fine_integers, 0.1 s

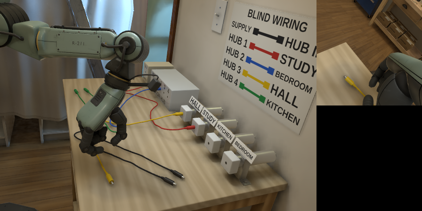R 425 -300 903, 22 6 -97, -93 -29 -23, 10, tips 22 36 128, 23 77 130, 8 52 89, -14 48 80. Base. Camera 313 -866 1315, 35 83 -44, 94 -34 11
42514,-30007,90252,-23789,17494,-2040,978,2180,3562,12849,2337,7690,13050,824,5210,8928,-1367,4841,7951,0,0,0

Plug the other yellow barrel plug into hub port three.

41524,-30775,88089,-23833,18577,-1377,939,2185,3558,12850,2362,7732,12983,822,5228,8879,-1370,4845,7939,-7,0,0
